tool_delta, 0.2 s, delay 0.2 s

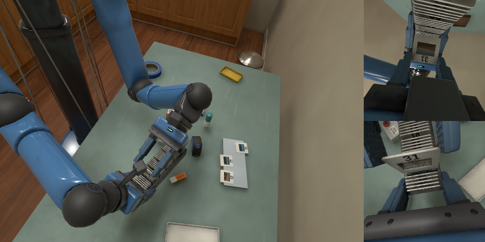R -50 604 231, 37 79 48, 79 0 -61, 62. L -33 520 251, -54 48 -69, 79 0 -61, 49. Base. Camera 773, 8 79 61, 99 -11 0

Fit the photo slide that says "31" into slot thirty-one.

R500500499500501500490 L503500502500501500494 B500500500
